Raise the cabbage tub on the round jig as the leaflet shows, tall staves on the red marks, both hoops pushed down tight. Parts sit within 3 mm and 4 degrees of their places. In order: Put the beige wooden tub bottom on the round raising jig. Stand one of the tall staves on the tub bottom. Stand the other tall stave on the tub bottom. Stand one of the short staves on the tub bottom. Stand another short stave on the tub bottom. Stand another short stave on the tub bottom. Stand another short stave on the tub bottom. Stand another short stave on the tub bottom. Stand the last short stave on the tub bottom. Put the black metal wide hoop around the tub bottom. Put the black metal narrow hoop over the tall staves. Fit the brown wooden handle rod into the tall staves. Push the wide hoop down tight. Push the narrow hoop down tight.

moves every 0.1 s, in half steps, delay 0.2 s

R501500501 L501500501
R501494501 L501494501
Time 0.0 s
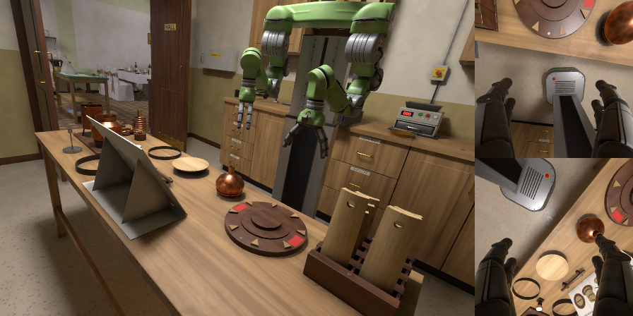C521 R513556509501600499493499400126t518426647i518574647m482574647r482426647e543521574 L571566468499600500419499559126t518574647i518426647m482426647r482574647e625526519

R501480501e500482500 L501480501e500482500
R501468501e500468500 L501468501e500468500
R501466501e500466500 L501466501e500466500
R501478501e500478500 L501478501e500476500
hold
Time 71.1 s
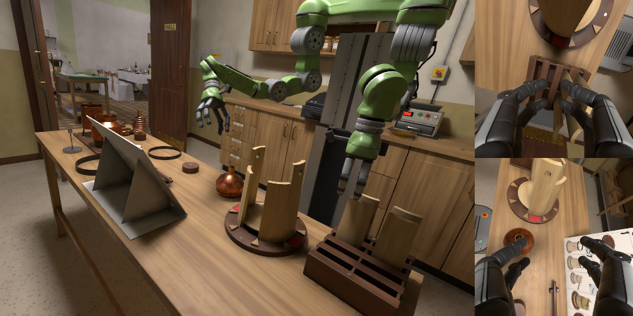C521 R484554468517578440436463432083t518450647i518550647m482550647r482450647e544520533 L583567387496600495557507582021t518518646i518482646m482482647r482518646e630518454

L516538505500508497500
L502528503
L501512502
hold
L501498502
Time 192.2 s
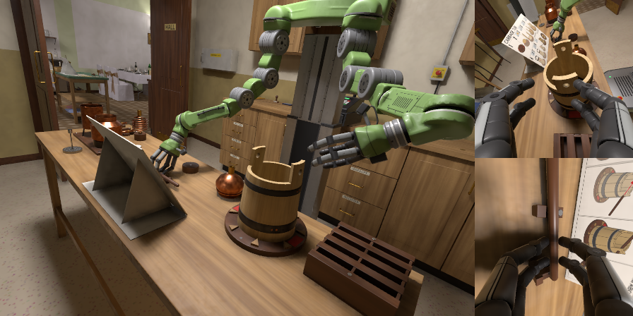C521 R426614488463582456452442434012t519486647i518514648m482514647r482486647e509536557 L558548393429556542565531569061t518538647i518461647m482461647r482538647e608502443

Rt500509496i500484494m500487494r500512495
Rt500511495i500482492m500485493r500515493
Ri500483493r500515494
R501500502m500486494
hold
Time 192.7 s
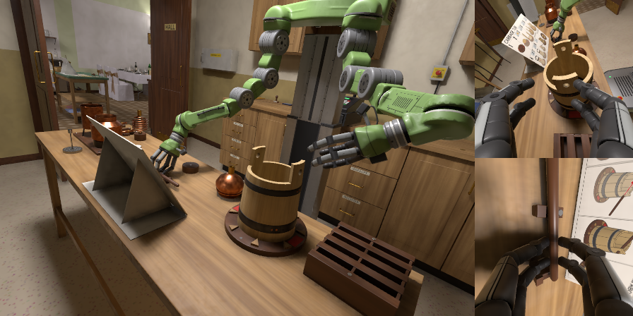C521 R426614488463582456452443434010t519487646i518513647m482513646r482487646e509536557 L558548393429556542565531569061t518538647i518461647m482461647r482538647e608502443

R500496503
R500484503
R500470503
R501466502
R500466500
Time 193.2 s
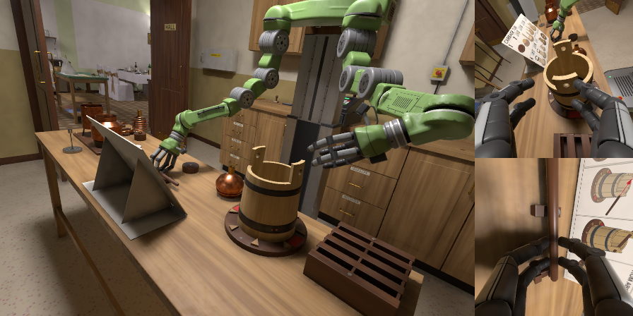C521 R426612488463582456452443434010t519487646i518513647m482513646r482487646e510535558 L558548393429556542565531569061t518538647i518461647m482461647r482538647e608502443

R501480502
hold
R500500503
hold
hold
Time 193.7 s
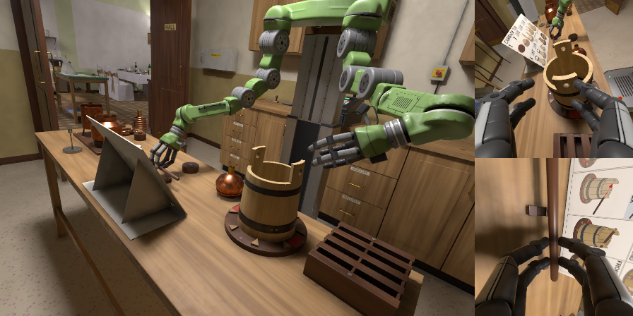C521 R426607488463582456452442434010t519487646i518513647m482513646r482487646e510535558 L558548393429556542565531569061t518538647i518461647m482461647r482538647e608502443

hold
R501472502
R502444503
R510426500
R523418497499502498500
R544422491
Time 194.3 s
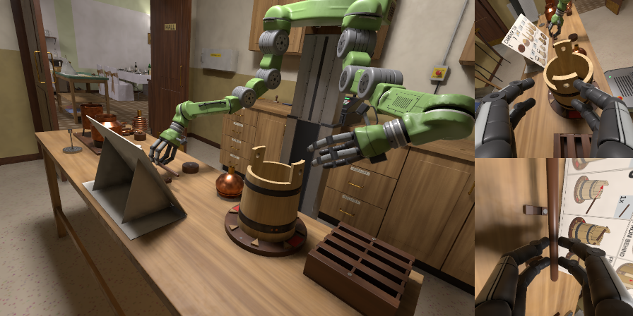C521 R426599488463582456452442434010t519487646i518513647m482513646r482487646e513533560 L558548393429556542565531569061t518538647i518461647m482461647r482538647e608502443

R565434485498502497500
R579444481498504497500
R586450481498504497500
R586452481498504497500
R586452481498504497500
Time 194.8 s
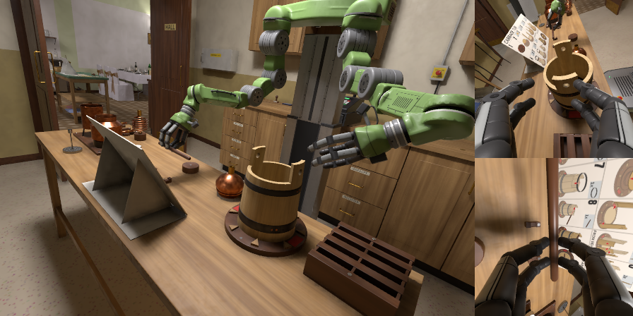C521 R442581484462582456449442436010t519487646i518513647m482513646r482487646e525532565 L558548393429556542565531569061t518538647i518461647m482461647r482538647e608502443

R588454480498502497500
R588454480498502497500
R585456479498502497500
R582462475498502497500
R572474469498502497500
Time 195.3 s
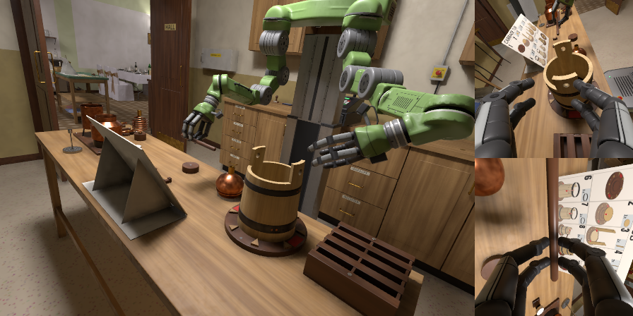C521 R466568479462581456446442439010t519487646i518513647m482513646r482487646e534529570 L558548393429556542565531569061t518538647i518461647m482461647r482538647e608502443

R561484465
R550490463
R543496464
R537500469
R532498475
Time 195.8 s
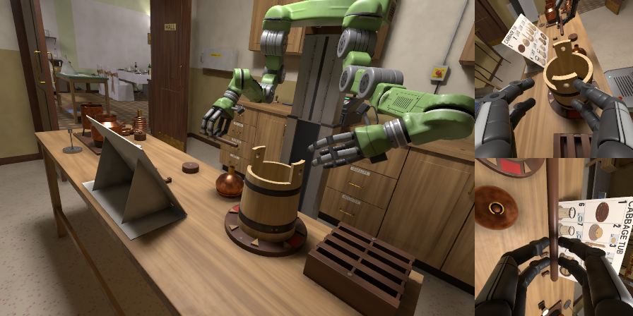C521 R483563469463581455444442441010t519487646i518513647m482513646r482487646e536528567 L558548393429556542565531569061t518538647i518461647m482461647r482538647e608502443

R519498488
R506498498
hold
hold
hold
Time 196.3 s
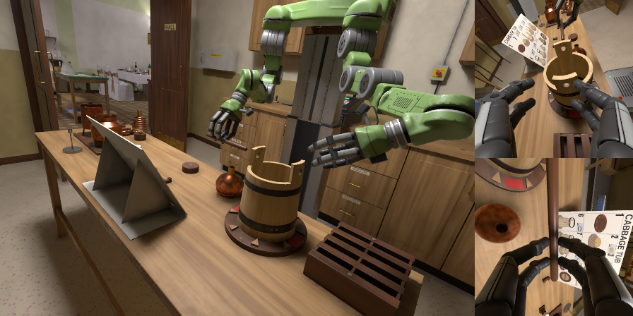C521 R489563465463581455444442441010t519487646i518513647m482513646r482487646e536527565 L558548393429556542565531569061t518538647i518461647m482461647r482538647e608502443

hold
R506498495
R513498487
R516500485
R516500485501500502500
R515500486
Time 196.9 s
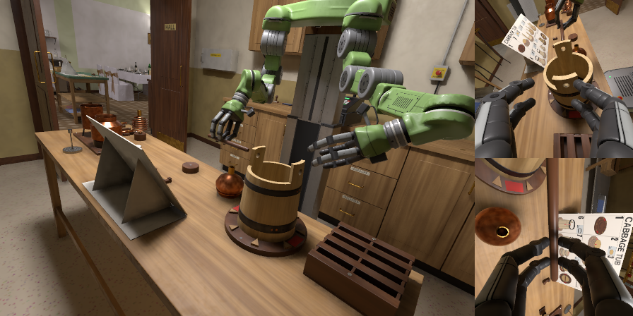C521 R491563462463581455444442441010t519487646i518513647m482513646r482487646e536527563 L558548393429556542565531569061t518538647i518461647m482461647r482538647e608502443

R514498489
hold
R503498500
hold
hold
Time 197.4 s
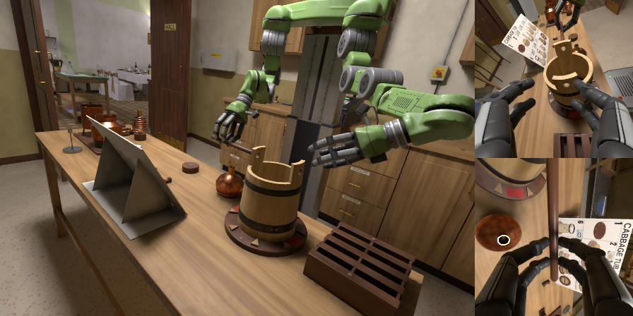C521 R494563459462581456445442440010t519487646i518513647m482513646r482487646e536527560 L558548393429556542565531569061t518538647i518461647m482461647r482538647e608502443

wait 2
R503500500500502500500
R506500498
R509498495
R511498494
R511498491
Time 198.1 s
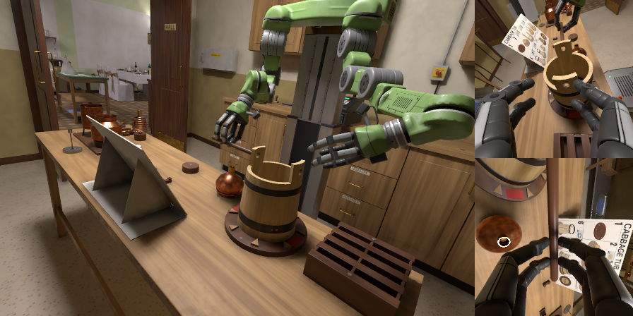C521 R495563458462581456444442441010t519487646i518513647m482513646r482487646e536527560 L558548393429556542565531569061t518538647i518461647m482461647r482538647e608502443

R513500490
R516500488
R519498485
R524496482
R528498478
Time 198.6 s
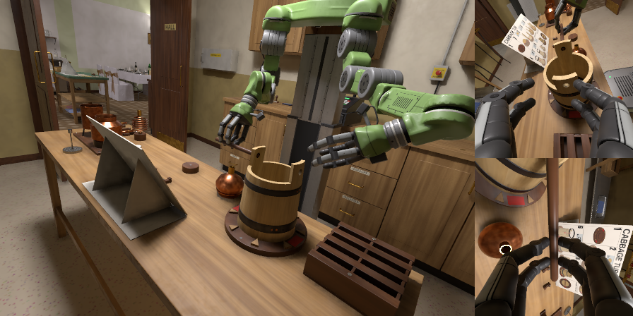C521 R499563454462582456444442441010t519487646i518513647m482513646r482487646e537526556 L558548393429556542565531569061t518538647i518461647m482461647r482538647e608502443

R529498475
R529498475
R529498475
R530498477
R528498478
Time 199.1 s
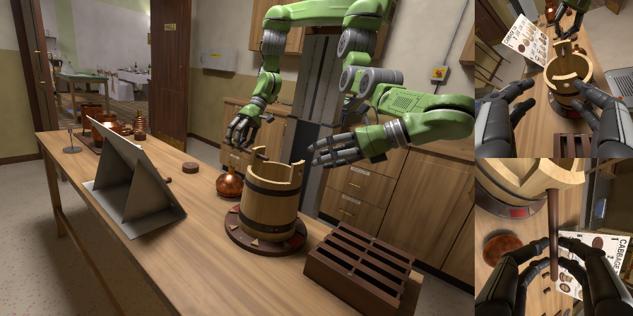C521 R507563447462582456444442441010t519487646i518513647m482513646r482487646e538524550 L558548393429556542565531569061t518538647i518461647m482461647r482538647e608502443

R527498476
R527498476
R524498482
R514498492
hold
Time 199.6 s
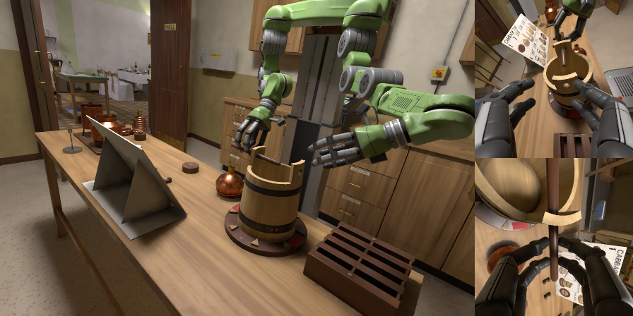C521 R514563440462582456444442441010t519487646i518513647m482513646r482487646e540523544 L558548393429556542565531569061t518538647i518461647m482461647r482538647e608502443

R500498503
hold
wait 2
Rt500506498i500492497m500493498r500507498
Rt500500499i500499500m500499500r500501500
Rt500499500i500501500m500501500r500499500
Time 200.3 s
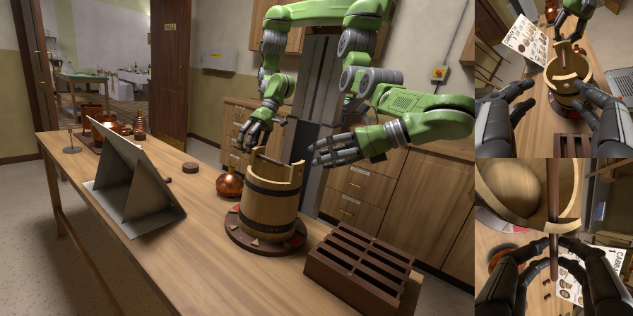C521 R515563439462581456444442441010t519487646i518513647m482513646r482487646e540523544 L558548393429556542565531569061t518538647i518461647m482461647r482538647e608502443

Rt500498500i500501500m500501500r500498500
Rt500498500i500502499m500502499r500498499
Rt500498500i500503500m500502500r500497500
Rt500494500i500507500m500506500r500494500
Ri500506500
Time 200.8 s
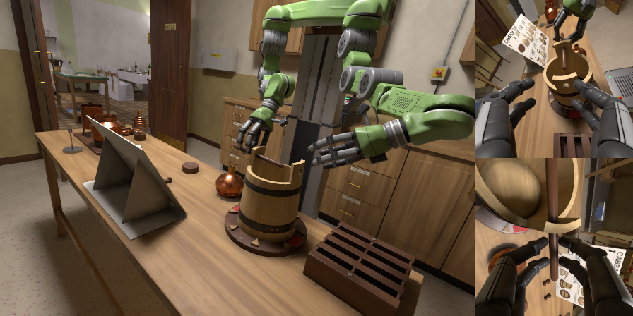C521 R515563439462581456444442441016t519484646i518516647m482516646r482484646e540523544 L558548393429556542565531569061t518538647i518461647m482461647r482538647e608502443

hold
Rm500502500
R495498509
R482498519
R474498528
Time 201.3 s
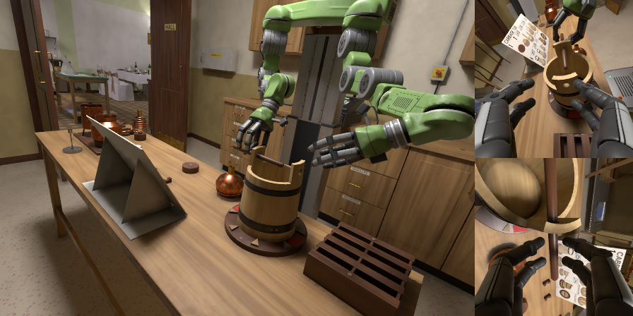C521 R514563440462581456444442441027t519479647i518522647m482521646r482479646e540523544 L558548393429556542565531569061t518538647i518461647m482461647r482538647e608502443

R471500531503502500500
R469500532
R471498531500502500500
R472500529
R474498525
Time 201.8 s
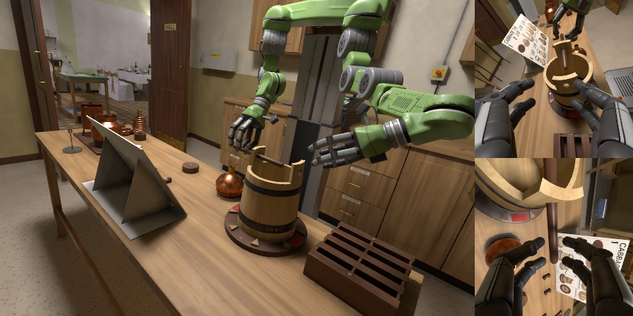C521 R506563447462582457444443441027t519479647i518522647m482521646r482479646e538524550 L558548393429556542565531569061t518538647i518461647m482461647r482538647e608502443

R480498520501502502500
hold
R498500504
hold
hold
